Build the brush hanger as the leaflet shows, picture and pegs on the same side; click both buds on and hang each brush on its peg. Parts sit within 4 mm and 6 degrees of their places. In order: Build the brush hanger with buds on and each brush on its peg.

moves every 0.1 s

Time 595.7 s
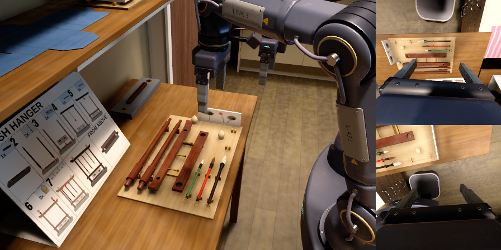C534 R562617490500600500539500592110e637539476 L514600423500600500461500408110e559540359

R501499499 L501499499
B502498496
B506491487
B512482473
B518473460
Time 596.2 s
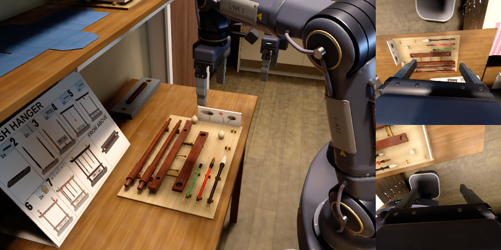C534 R566617498500600500544500590110e639539480 L515600434500600500456500410110e557540365

B524464448
B528457437
B530453430
B533447423
B533447423
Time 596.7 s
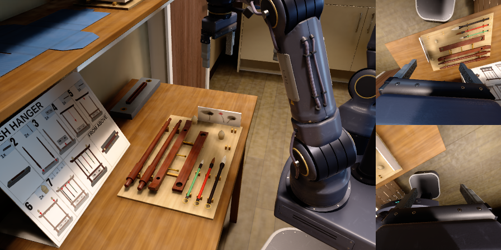C534 R589617537500600500564500577110e654539500 L524600487500600500436500423110e548540407

B534445420
B532447423
B531450428
B527457437
B524464446
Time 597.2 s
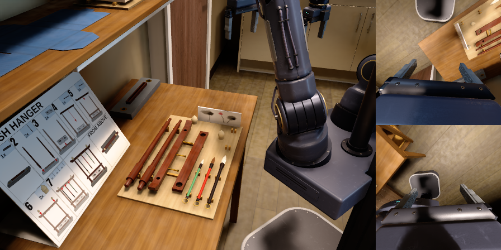C534 R624618571500600500582500558110e678539518 L548600539500600500418500442110e551540457

B519471457
B514480469
B507490485
hold
hold
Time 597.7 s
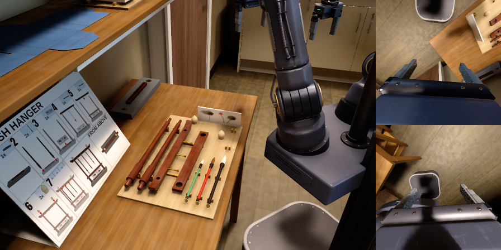C534 R635617578500600500586500552110e688539523 L557600552500600500414500449110e555540474

hold
hold
hold
hold
L497502499
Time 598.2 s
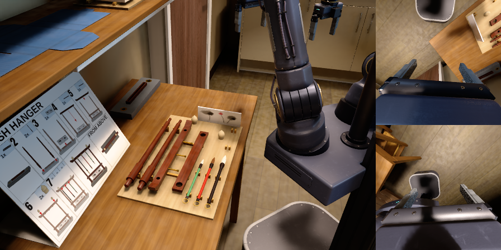C534 R635617578500600500586500552110e687539524 L557600552500600500414500449110e555540474

L483513503503503502500
L467526508506507504500
L457533510508509505500
L457533510508509504500
L458532509508508504500
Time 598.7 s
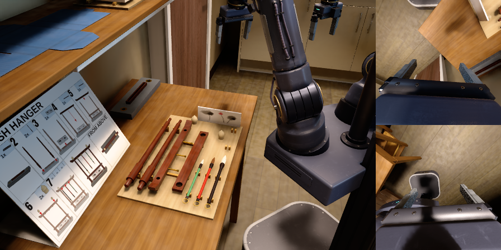C534 R635617578500600500586500552110e687539524 L539614557495599511408500460110e551541474

L458532509508508505500
L457532509508509505500
L457533510509509504500
L457533509509509504500
L458532508509509504500
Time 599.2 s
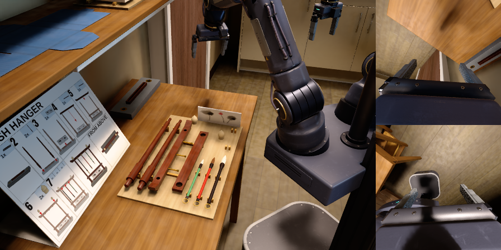C534 R635617578500600500586500552110e687539523 L517631562490596526403497474110e543545476

L458531508508510503500
L458530507508510503500
L456531507508510503500
L457530506509511502500
L457528505508511502500
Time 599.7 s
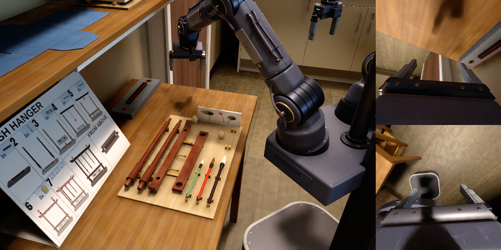C534 R635617578500600500586500552110e688539523 L495648566493591541400496492110e529555480

L455526503507511502500
L455523501506511501500
L453520497505511500500
L451514491502511499500
L452507485498511499500
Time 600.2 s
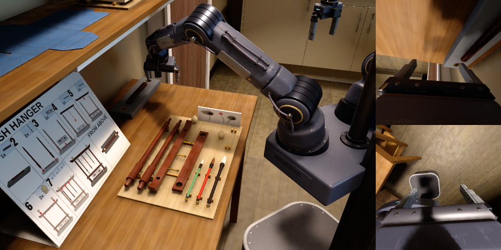C534 R635617578500600500586500552110e688539523 L470658565502588547401496512110e511573478

L453500479495510499500
L454495476493509500500
L460494476492508500500
L464494477492507500500
L473499482494505500500
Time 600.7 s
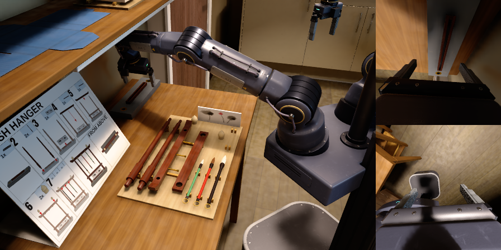C534 R635617578500600500586500552110e688539523 L448657553509593535404499527110e504590483

L485506489497503500500
L495510496
L500506499
hold
hold
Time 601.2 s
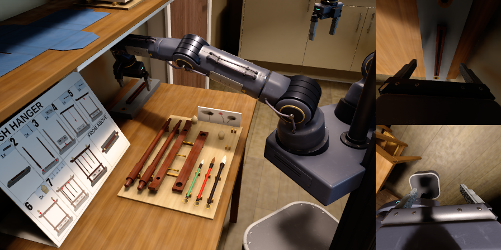C534 R635617578500600500586500552110e688539523 L446660551510594533404500529110e503596486

hold
hold
hold
L502498500
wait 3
L502506501499500500500
L503514503
